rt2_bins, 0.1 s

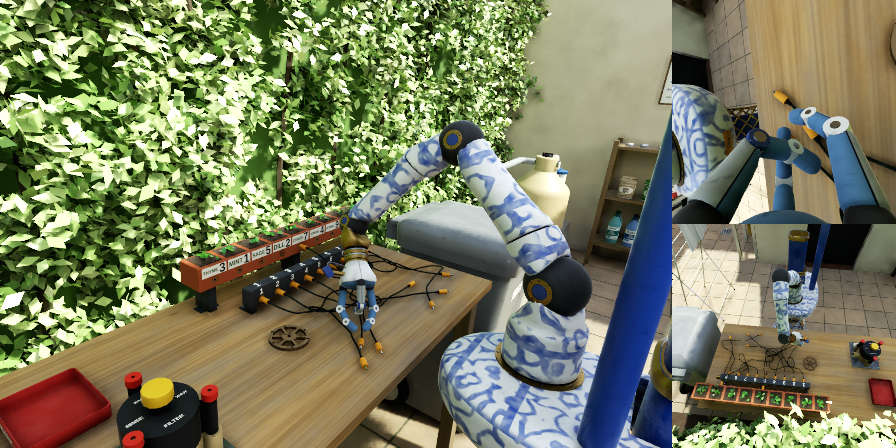R 422 90 70, -45 45 -77, 56 -53 -64, 24, tips 0 29 102, 13 7 146, -14 8 146. Base. Camera -41 803 602, 58 -75 -32, -78 -62 4

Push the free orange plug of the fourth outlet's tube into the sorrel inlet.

0 126 130 124 127 128 129 212 128 128 128 128 128 128 128 128 128 128 128 128
